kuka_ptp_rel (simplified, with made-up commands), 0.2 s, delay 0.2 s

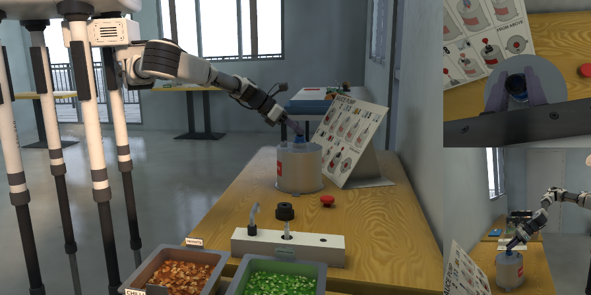R joints 74 99 -106 130 -148 53 84, 770 -77 200, 78 -2 -62, -3 -100 0, 23. Torso joints 673. Base. Camera 519 -1324 467, -1 97 -25, 100 0 -5

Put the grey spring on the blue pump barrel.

PTP_REL {A1 0.10, A2 0.33, A3 0.29, A4 0.41, A5 0.34, A6 0.30, A7 -0.06}
GRIP(35.6)
